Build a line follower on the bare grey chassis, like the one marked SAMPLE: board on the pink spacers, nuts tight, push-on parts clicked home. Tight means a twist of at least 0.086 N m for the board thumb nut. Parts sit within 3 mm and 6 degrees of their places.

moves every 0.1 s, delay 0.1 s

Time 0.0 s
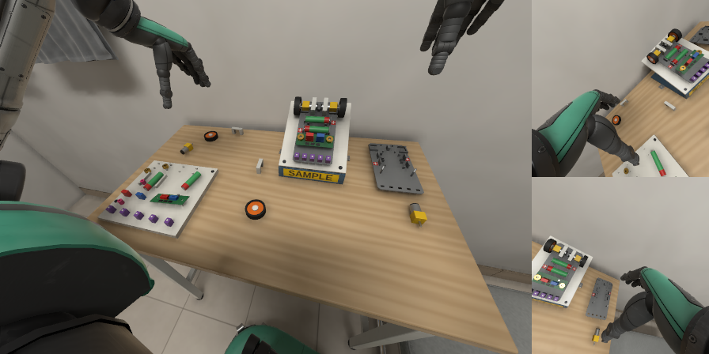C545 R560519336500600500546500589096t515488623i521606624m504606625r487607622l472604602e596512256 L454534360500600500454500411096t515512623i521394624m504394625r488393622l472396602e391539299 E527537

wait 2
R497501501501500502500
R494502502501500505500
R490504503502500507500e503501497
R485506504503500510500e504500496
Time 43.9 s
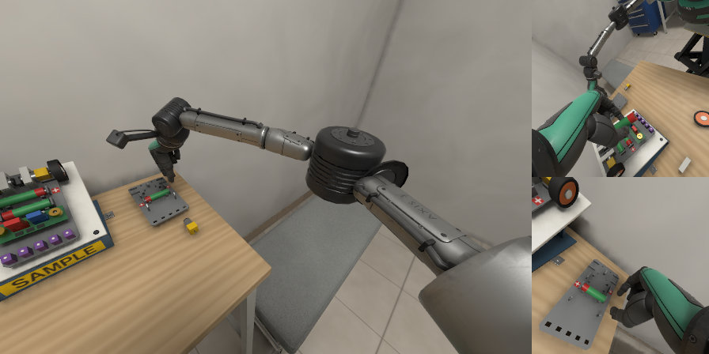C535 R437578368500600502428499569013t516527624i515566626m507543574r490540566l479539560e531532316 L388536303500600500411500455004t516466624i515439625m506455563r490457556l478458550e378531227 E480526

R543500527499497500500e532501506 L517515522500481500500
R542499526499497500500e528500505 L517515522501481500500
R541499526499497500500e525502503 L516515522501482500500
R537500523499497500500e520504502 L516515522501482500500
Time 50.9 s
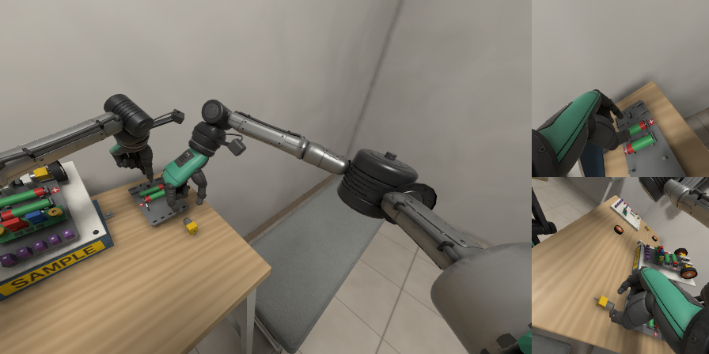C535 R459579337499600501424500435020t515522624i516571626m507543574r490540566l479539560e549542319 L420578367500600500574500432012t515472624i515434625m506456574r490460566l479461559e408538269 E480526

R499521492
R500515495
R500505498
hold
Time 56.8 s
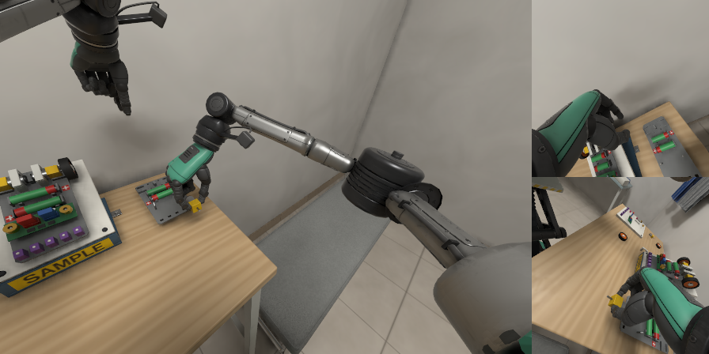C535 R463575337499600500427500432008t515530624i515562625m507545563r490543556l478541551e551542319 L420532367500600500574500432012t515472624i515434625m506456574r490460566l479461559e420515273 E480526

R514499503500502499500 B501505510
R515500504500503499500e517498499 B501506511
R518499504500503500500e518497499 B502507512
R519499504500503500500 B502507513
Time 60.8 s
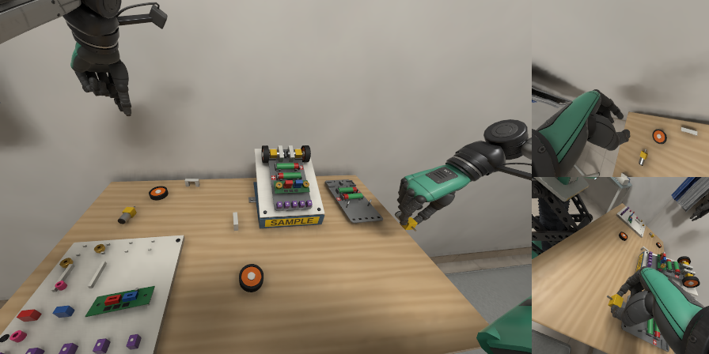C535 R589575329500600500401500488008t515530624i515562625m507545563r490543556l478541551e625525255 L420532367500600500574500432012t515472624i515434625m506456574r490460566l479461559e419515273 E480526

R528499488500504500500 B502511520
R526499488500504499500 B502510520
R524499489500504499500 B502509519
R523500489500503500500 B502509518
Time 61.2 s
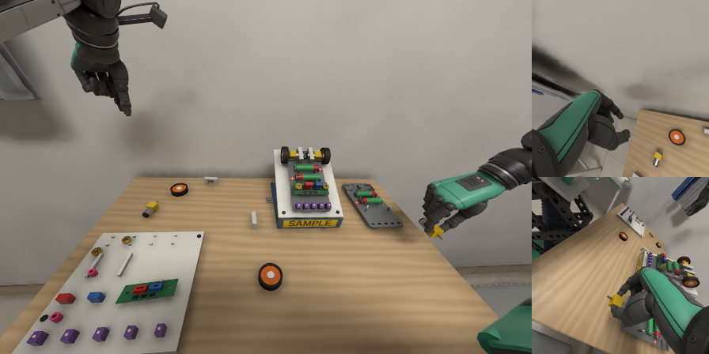C535 R602575324500600500400500495008t515530624i515562625m507545563r490543556l478541551e626523247 L420532367500600500574500432012t515472624i515434625m506456574r490460566l479461559e420515274 E480526

R522500489500503500500 B502509517
R521500489500503500500 B502509516
R519499490500503500500 B502508515
R518499490500503500500 B502507514
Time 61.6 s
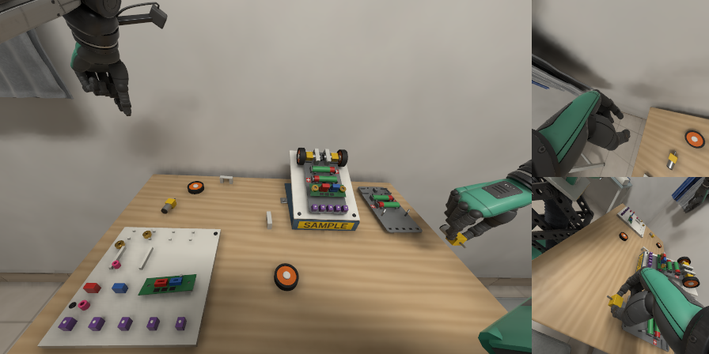C535 R611575319500600500400500500008t515530624i515562625m507545563r490543556l478541551e626522242 L420532367500600500574500432012t515472624i515434625m506456574r490460566l479461559e420515273 E480526

R517499491500503500500 B502507514
R516500491500502500500 B501507513
R513500492499502499500 B501506511
R513499492499502499500 B501505510
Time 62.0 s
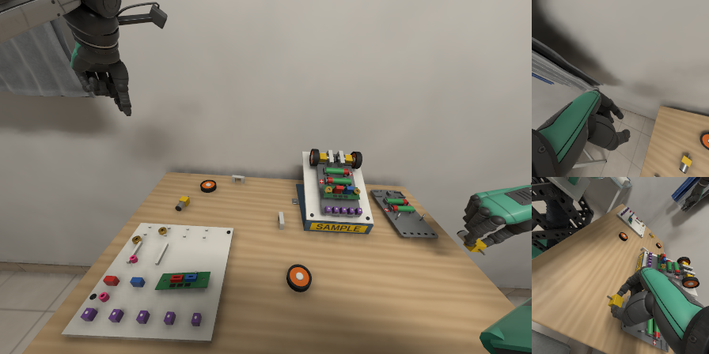C535 R618575315500600500400500503008t515530624i515562625m507545563r490543556l478541551e625521238 L420532367500600500574500432012t515472624i515434625m506456574r490460566l479461559e420515273 E480526

R512499493500502500500 B501504509
R510500495 B501504508
R508500495500501500500 B501504507
R506500496500501500500 B501503506
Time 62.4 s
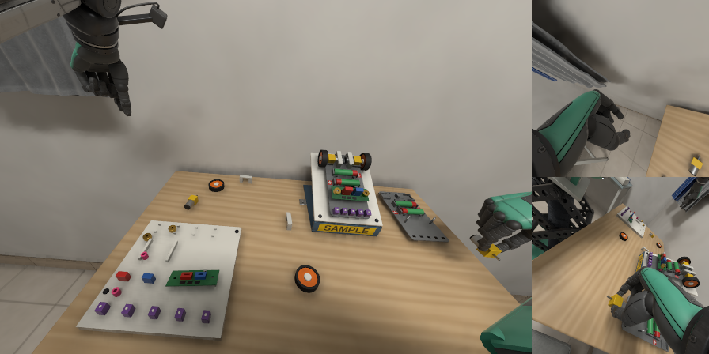C535 R622575313500600500400500506008t515530624i515562625m507545563r490543556l478541551e624521237 L420532367500600500574500432012t515472624i515434625m506456574r490460566l479461559e420515273 E480526

R505499496500501500500 B500502504
R505499497500501500500 B500502503
R504500498 B500501502
hold
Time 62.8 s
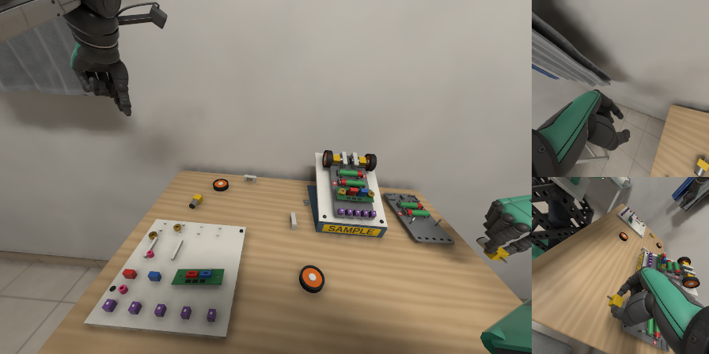C535 R624575312500600500400500507008t515530624i515562625m507545563r490543556l478541551e624520236 L420532367500600500574500432012t515472624i515434625m506456574r490460566l479461559e419515273 E480526

hold
R497500512500507499500
R494500523500514498500
R493500529500517497500
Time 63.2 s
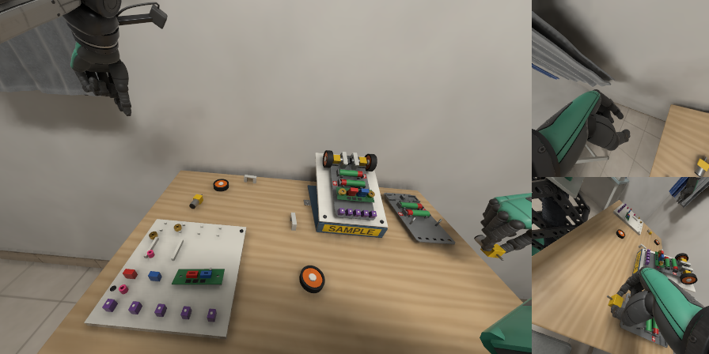C535 R624575315501600500401501514008t515530624i515562625m507545563r490543556l478541551e624521237 L420532367500600500574500432012t515472624i515434625m506456574r490460566l479461559e419515273 E480526

R493500531501518497500
R493500530501518497500
R493500529501518497500
R493500528501518497500
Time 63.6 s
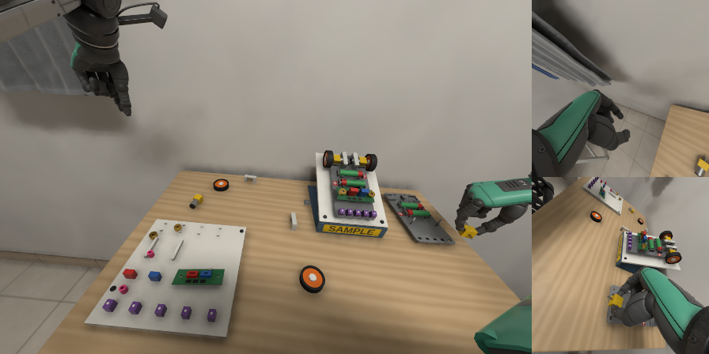C535 R621576327505600499408505539008t515530624i515562625m507545563r490543556l478541551e625520241 L420532367500600500574500432012t515472624i515434625m506456574r490460566l479461559e419515273 E480526

R493500527501518497500
R493500527502518497500
R494500526502518497500
R494500525501518497500
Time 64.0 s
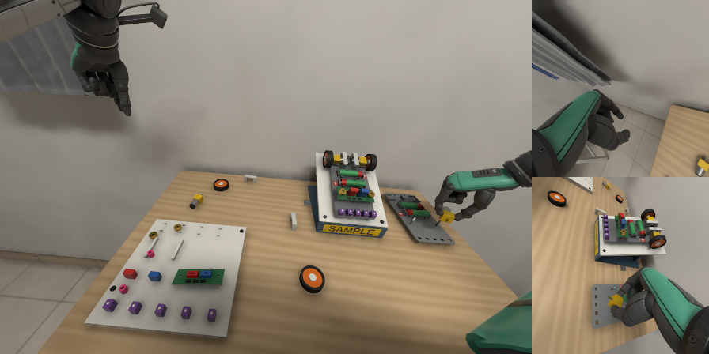C535 R619576337508600498419507559008t515530624i515562625m507545563r490543556l478541551e625519245 L420532367500600500574500432012t515472624i515434625m506456574r490460566l479461559e419515273 E480526

R494500524501518497500
R495500523500518497500
R495500522499518497500t501516495
R495500521499518497500
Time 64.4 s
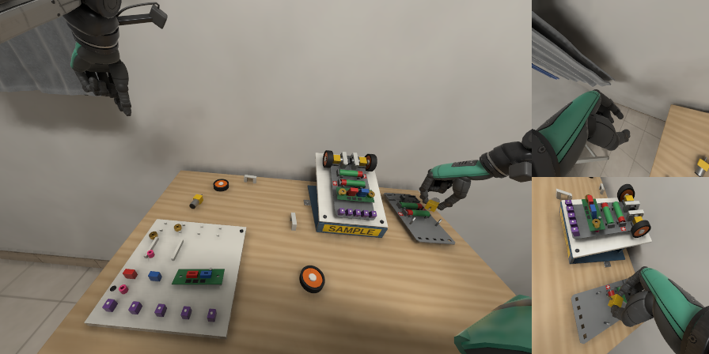C535 R617576349511599495440511580008t515530624i515562625m507545563r490543556l478541551e624518250 L420532367500600500574500432012t515472624i515434625m506456574r490460566l479461559e419515273 E480526

R495500520499518497500
R496500520499518498500
R496500520499518498500
R495500522499518497500
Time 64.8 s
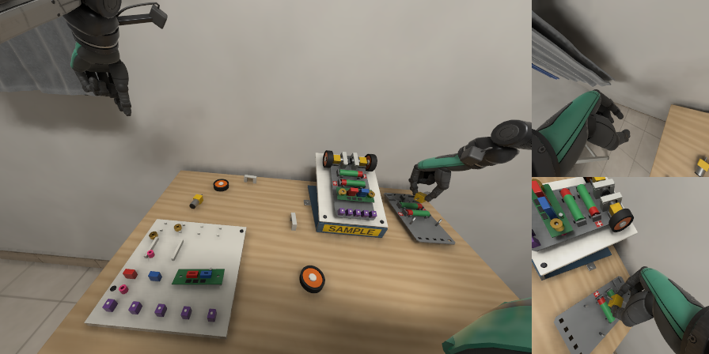C535 R615576357512599489464514592008t515530624i515562625m507545563r490543556l478541551e623518257 L420532367500600500574500432012t515472624i515434625m506456574r490460566l479461559e419515273 E480526

R494500524498518497500
R494502524498518497500
R495504523499518497500
R496507520499517498500
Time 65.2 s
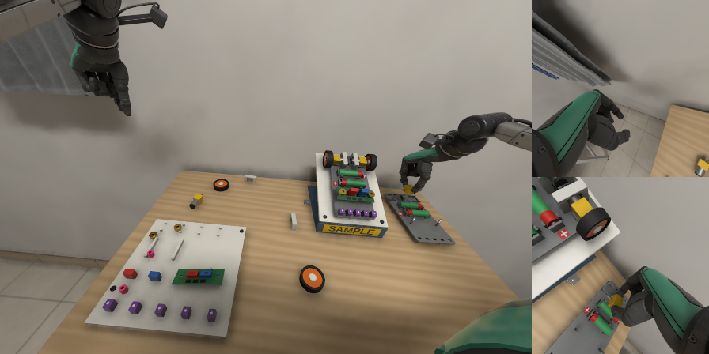C535 R613577367513598483489518598008t515530624i515562625m507545563r490543556l478541551e622522267 L420532367500600500574500432012t515472624i515434625m506456574r490460566l479461559e419515273 E480526

R497510517499515498500
R498517512499509498500
R498521508
R499515504
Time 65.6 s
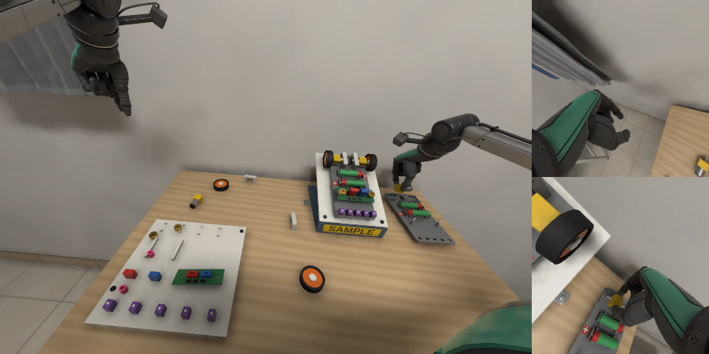C535 R612583373511597479507520598008t515530624i515562625m507545563r490543556l478541551e620531276 L420532367500600500574500432012t515472624i515434625m506456574r490460566l479461559e419515273 E480526

R499505501
hold
hold
R498502500501499498500
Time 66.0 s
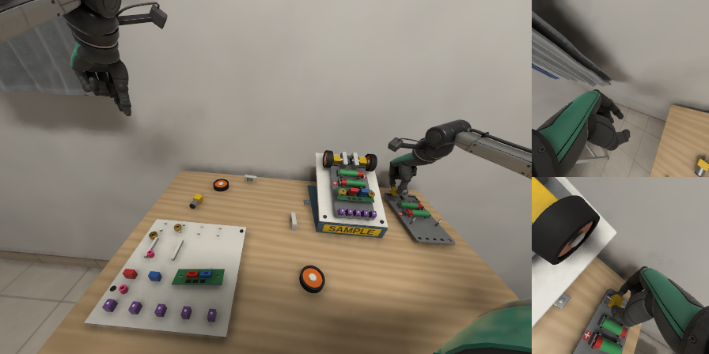C535 R612585374512597480507520598008t515530624i515562625m507545563r490543556l478541551e619533277 L420532367500600500574500432012t515472624i515434625m506456574r490460566l479461559e419515273 E480526

R496506501501497496500
R497507501500498497500
R499506500
R500504500
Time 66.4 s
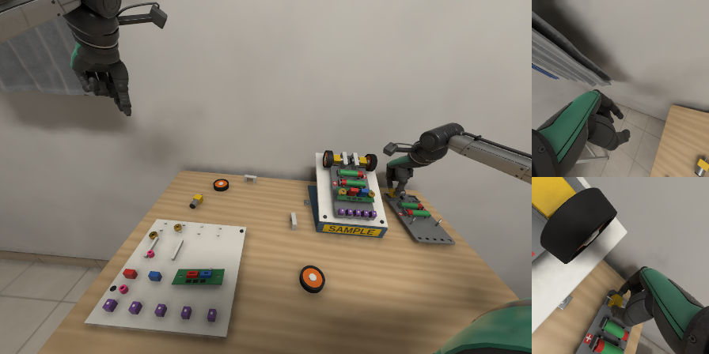C535 R611588375516597480505519598008t515530624i515562625m507545563r490543556l478541551e619533277 L420532367500600500574500432012t515472624i515434625m506456574r490460566l479461559e419515273 E480526

hold
R499500501
R498499502501500500500
R499500500506500503500
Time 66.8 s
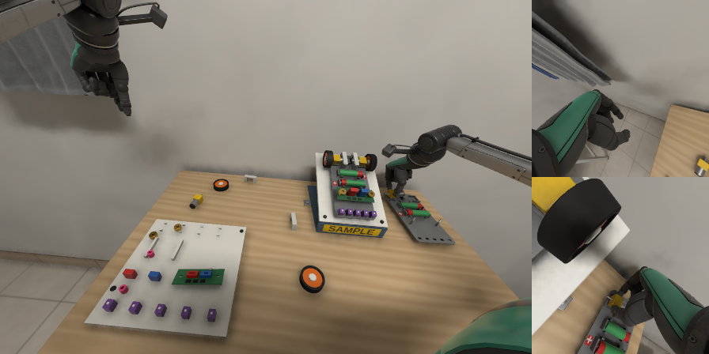C535 R610589375516597480505519598008t515530624i515562625m507545563r490543556l478541551e619534278 L420532367500600500574500432012t515472624i515434625m506456574r490460566l479461559e419515273 E480526

R500501497511499506500
R502501495513500507500
R502501495512500507500
R502502497509500505500
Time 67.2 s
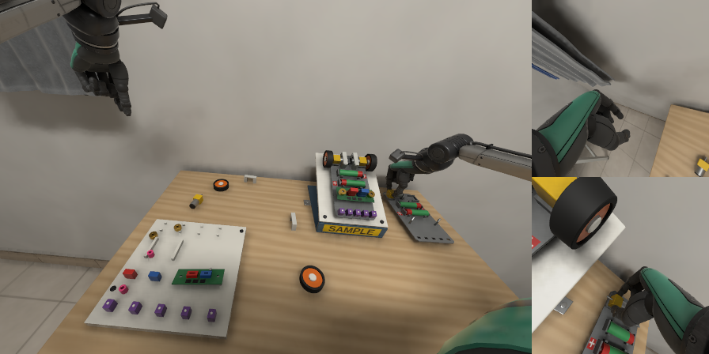C535 R610589375510599493504507600008t515530624i515562625m507545563r490543556l478541551e621527272 L420532367500600500574500432012t515472624i515434625m506456574r490460566l479461559e419515273 E480526

R501502498505500503500
hold
hold
hold
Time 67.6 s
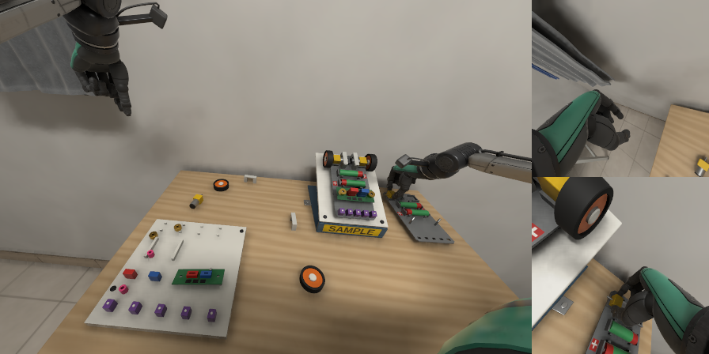C535 R611590374505600501504498600008t515530624i515562625m507545563r490543556l478541551e622522268 L420532367500600500574500432012t515472624i515434625m506456574r490460566l479461559e419515273 E480526

Rt500508498i501492498
Rt499500500i500499500
Rt500499500i500501500
Rt500498500i500501500
Rt500498500i500502500
Rt500498500i500502500
Rt501496500i500506500m500498503r500498504l500499502
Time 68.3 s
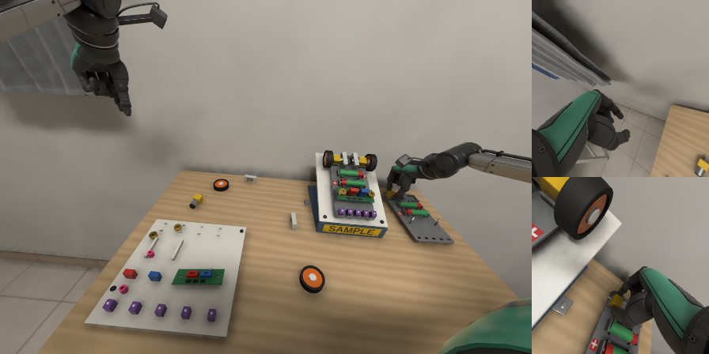C535 R610590374504600501504498600012t514528624i515565626m507545563r490543556l478541551e622522268 L420532367500600500574500432012t515472624i515434625m506456574r490460566l479461559e419515273 E480526

Rm500497505r500499503l500498505
Rm500498507r500498507
Rm499500506
R499492500t500499500m499501506r500500504l501500502
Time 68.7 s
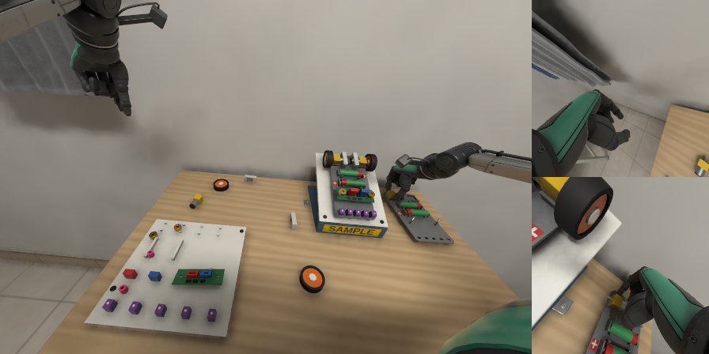C535 R610590374504600501504499600017t515524624i515570626m507542569r490541561l478539556e622522268 L420532367500600500574500432012t515472624i515434625m506456574r490460566l479461559e419515273 E480526

R499479499m500500502r500500502
R494465496500498500500m500500502r500500502l501500502
R486456491500496500500m500501502l500500502
R478454486500493500500r500500502
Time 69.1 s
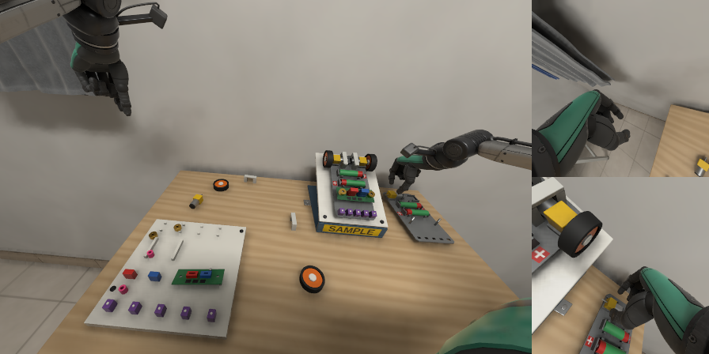C535 R609580373504600502502498600018t515523624i515571626m506542573r490541565l479539558e622520266 L420532367500600500574500432012t515472624i515434625m506456574r490460566l479461559e419515273 E480526

R471458481500490501500l500500501
R466462479499489501500
R465464478499489501500
R464464478499488501500
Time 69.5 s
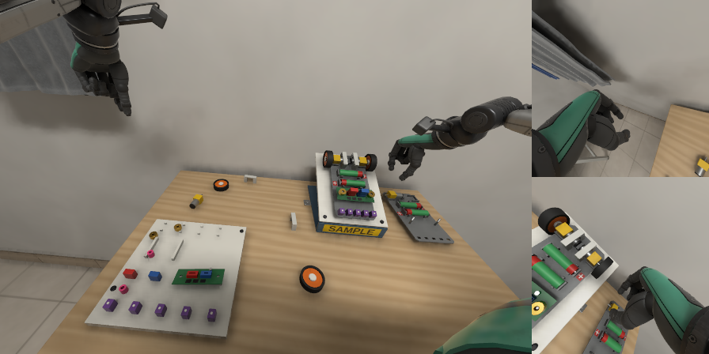C535 R596563365504600502489498599019t515523624i515571626m506543574r490541566l479539559e622514260 L420532367500600500574500432012t515472624i515434625m506456574r490460566l479461559e419515273 E480526

R463464478500488501500
R461467478499488501500
R458470480499487501500
R455475483499486501500
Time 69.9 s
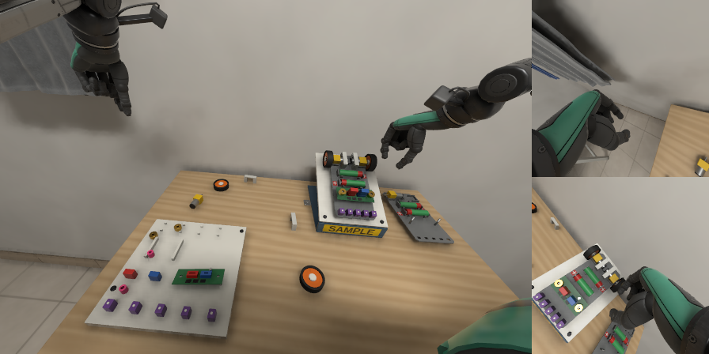C535 R581549356503600502472499596019t515523624i515571626m506543574r490541566l479539559e622512256 L420532367500600500574500432012t515472624i515434625m506456574r490460566l479461559e419515273 E480526

R451480485499486501500e499508518
R449487489499486501500
R449493492499486501500
R455499496499488501500e492549549
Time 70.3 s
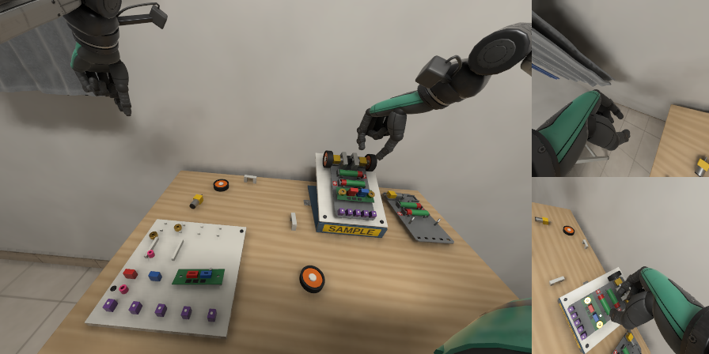C535 R563542351503600502455499589019t515523624i515571626m506543574r490541566l479539559e622516264 L420532367500600500574500432012t515472624i515434625m506456574r490460566l479461559e419515273 E480526

R464503499500491501500e484561553
R470504500500493501500e479551544
R470504500500494500500
R467506501500493500500
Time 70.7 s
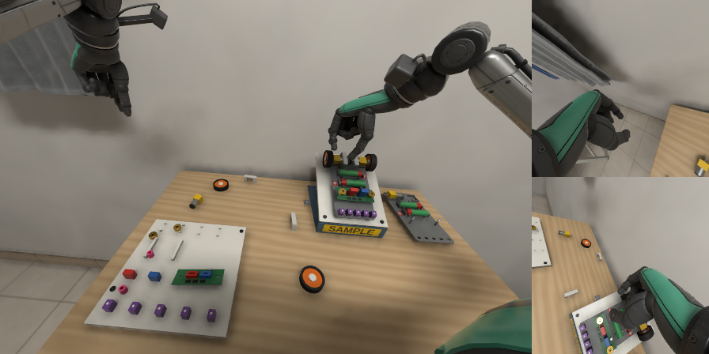C535 R545542350501600502442499581019t515523624i515571626m506543574r490541566l479539559e616537283 L420532367500600500574500432012t515472624i515434625m506456574r490460566l479461559e419516273 E480526

R458513503500490500500
R451517505500489500500
R448519507500489500500
R449520507500489500500
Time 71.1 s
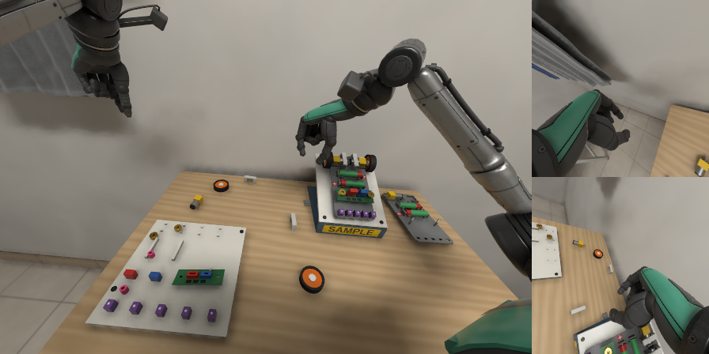C535 R527548352501600502431499573019t515523624i515571626m506543574r490541566l479539559e604548297 L420532367500600500574500432012t515472624i515434625m506456574r490460566l479461559e419515273 E480526

R450520507500489500500
R450520506500489501500
R450520507500489501500
R450520507500489501500t500499500i500501500
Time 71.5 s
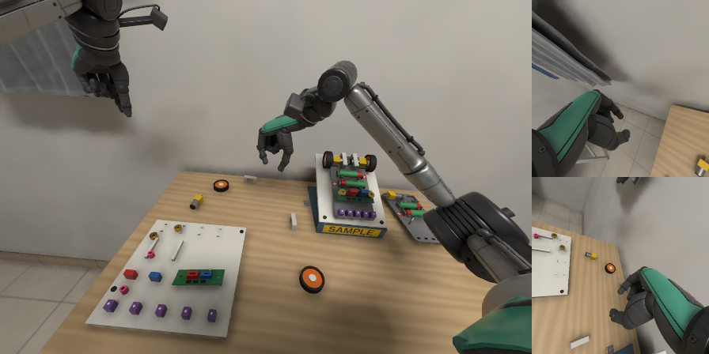C535 R505557355501600501420500560019t515523624i515571626m506543574r490541566l479539559e588554307 L420532367500600500574500432012t515472624i515434625m506456574r490460566l479461559e419515273 E480526

R450521507500489501500
R450521507500489501500
R450521508500489501500
R450520508501489501500
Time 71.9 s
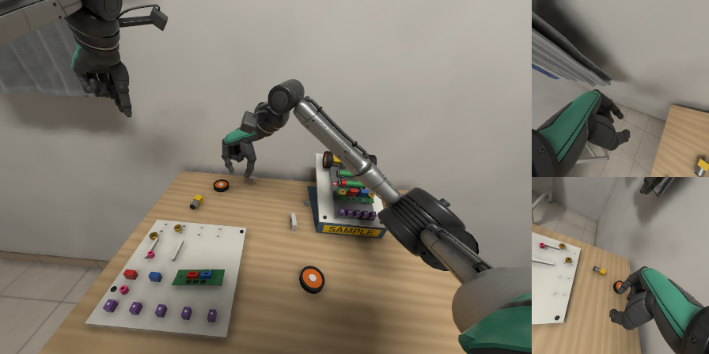C535 R484566358501600500411501546020t515523624i515572626m506544574r490541566l479539559e572558313 L420532367500600500574500432012t515472624i515434625m506456574r490460566l479461559e419515273 E480526

R451520508501489501500
R452522507500489501500
R454527507500489501500
R463531506500491501500
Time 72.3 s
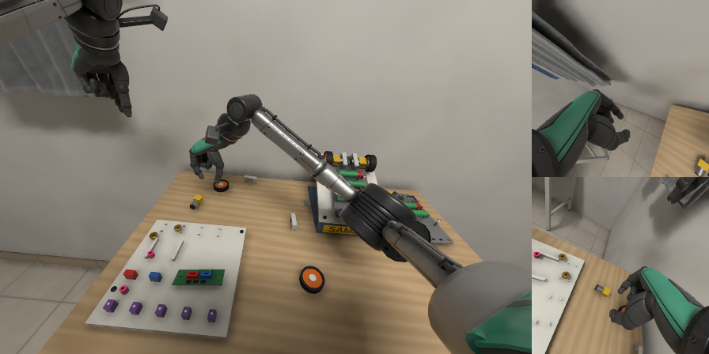C535 R463575361501600500405501531020t515523624i515572626m506544574r490541566l479539559e554559315 L420532367500600500574500432012t515472624i515434625m506456574r490460566l479461559e419515273 E480526

R478532504501495501500
R491527503
R498515502
hold
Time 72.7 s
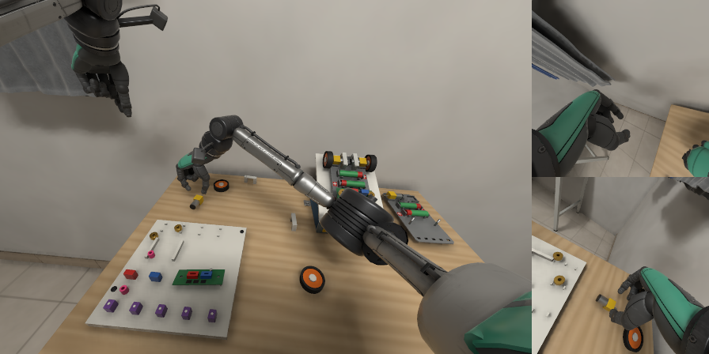C535 R454586363501600501403501524020t515523624i515572626m506544574r490541566l479539559e544561314 L420532367500600500574500432012t515472624i515434625m506456574r490460566l479461559e419515273 E480526

hold
hold
R501508500500500501500
R501517501
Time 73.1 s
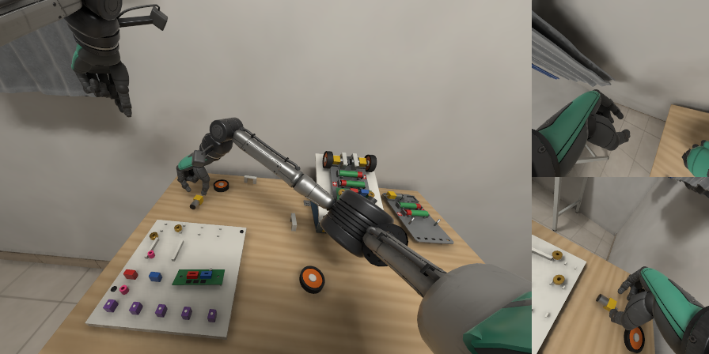C535 R454587363500600501403500525020t515523624i515572626m506544574r490541566l479539559e545562314 L420532367500600500574500432012t515472624i515434625m506456574r490460566l479461559e419515273 E480526

R501520501
R500516500500500501500
R500508499e504502500
Re503499502
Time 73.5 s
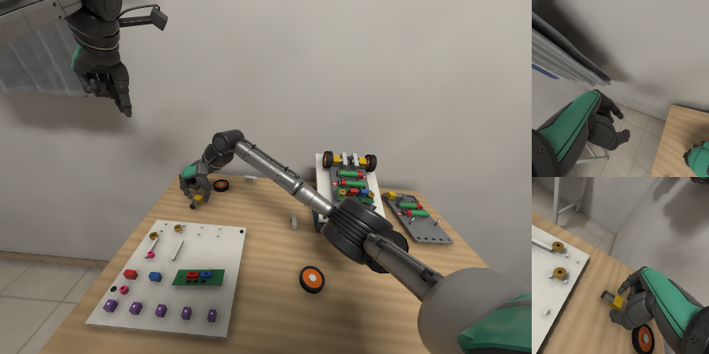C535 R454594363499600501403499525020t515523624i515572626m506544574r490541566l479539559e545565312 L420532367500600500574500432012t515472624i515434625m506456574r490460566l479461559e419515273 E480526

R500499500
R500500500t500502500i500497500
Rt500505500i500495500
Ri500494500
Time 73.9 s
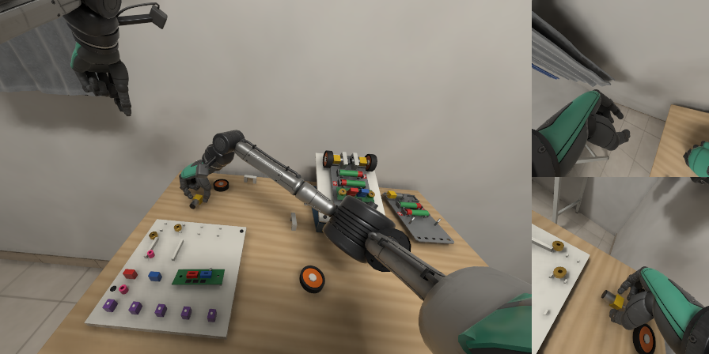C535 R454594363499600501403499525019t515523624i515570626m506544574r490541566l479539559e546564313 L420532367500600500574500432012t515472624i515434625m506456574r490460566l479461559e419515273 E480526

Rt500504500i500494500
Rt500503500i500494500
Rt500503500i500494500
Rt500504500i500494500
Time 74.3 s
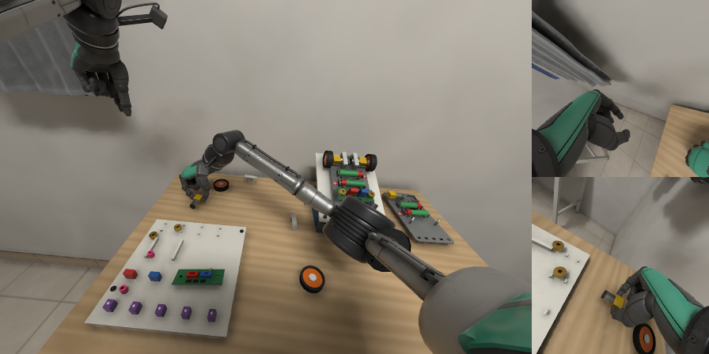C535 R454594363499600501403499525011t515528624i515564626m506544574r490541566l479539559e546564313 L420532367500600500574500432012t515472624i515434625m506456574r490460566l479461559e419515273 E480526

Rt500502499i500495498
Rt501509497i502490496m500500498r500500498l500500499
Rt501516495i503484494m500500497r500500497l501500497
Rt502518495
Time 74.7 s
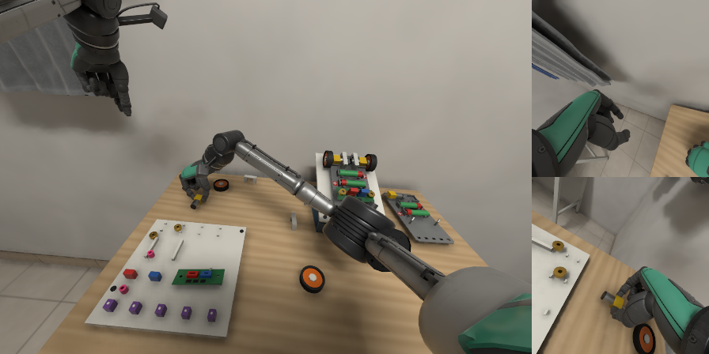C535 R454594363499600501403499525009t515528624i516561625m506544574r490541565l478539559e546564313 L420532367500600500574500432012t515472624i515434625m506456574r490460566l479461559e419515273 E480526

Ri502485495m500500497r500500497l501501497
Rm500500497r500500497
Ri502484494m500500497l500500498
Rm500500497r500500497l500500498
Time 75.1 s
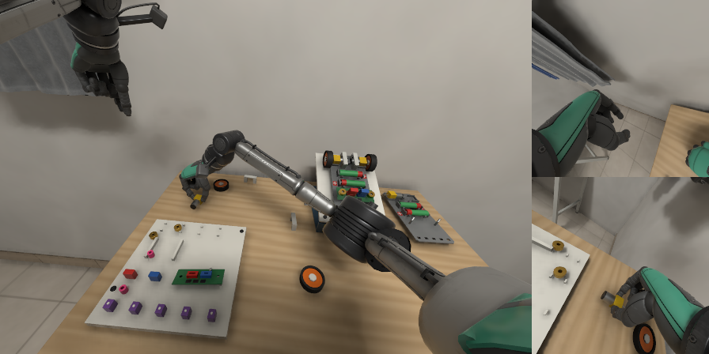C535 R454594363499600501403499525008t515529624i515561625m506544570r490541561l479540555e546564313 L420532367500600500574500432012t515472624i515434625m506456574r490460566l479461559e419515273 E480526

R500497500
R500485500m500500497r500500497l500501498
R502470499500501500500
R510459497499502500500m500500497r500501498l500501498
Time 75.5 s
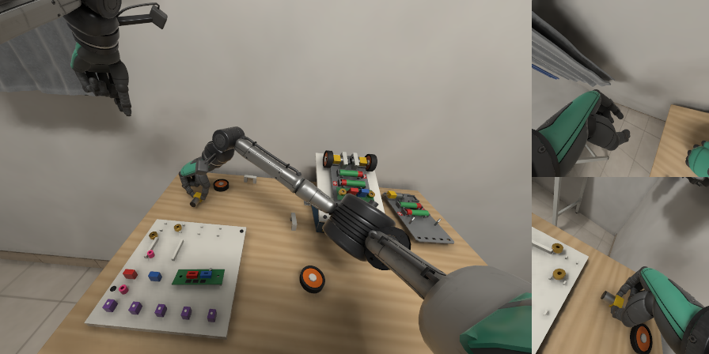C535 R454590363499600501403499525008t515529624i515561625m506544567r490541558l479540553e546563313 L420532367500600500574500432012t515472624i515434625m506456574r490460566l479461559e419515273 E480526

R522457495499504500500
R536465492499507499500m500501497r499501499l500501499
R547477490498509499500
R552486488497510499500r499501499
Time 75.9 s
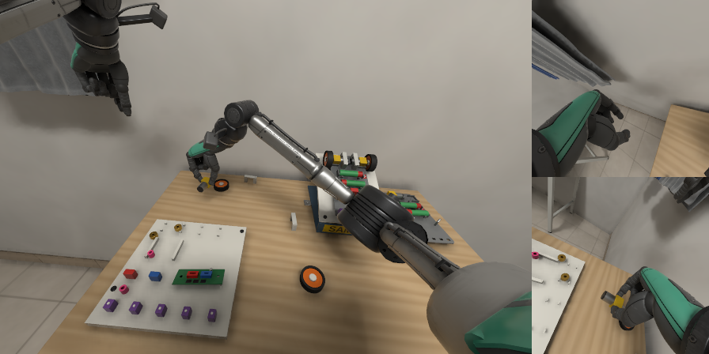C535 R465575360499600500405499532009t515529624i515561625m507545563r490542557l478542551e553560315 L420532367500600500574500432012t515472624i515434625m506456574r490460566l479461559e419515273 E480526

R554489488497511499500
R554489488497511499500
R554489487497511499500e547496487
R554490487497510499500
